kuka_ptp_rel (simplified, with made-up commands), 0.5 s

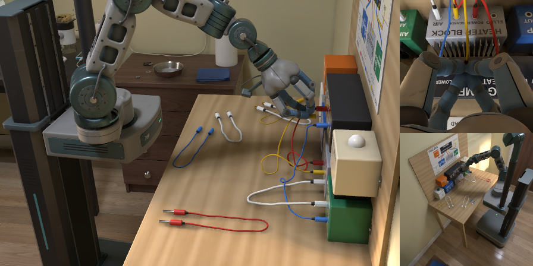R joints 74 -100 19 104 16 18 -32, 623 -8 984, 65 2 -76, 51 73 46, 4, tips 0 -15 154, 12 0 154, 0 8 151, -8 0 151. Torso joints 560. Base. Camera 676 -1212 1551, -24 85 -47, 97 25 -5

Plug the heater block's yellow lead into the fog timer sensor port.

PTP_REL {A1 -0.53, A2 0.85, A3 0.57, A4 -0.75, A5 -0.20, A6 0.12, A7 -0.23}
GRIP(0.0)
SET_thumb({thumb_x 0.0, thumb_y -16.1, thumb_z 12.5})
SET_index({index_x 22.0, index_y 0.0, index_z 22.0})
SET_middle({middle_x 0.0, middle_y 21.2, middle_z 21.1})
SET_ring({ring_x -21.1, ring_y 0.0, ring_z 20.1})
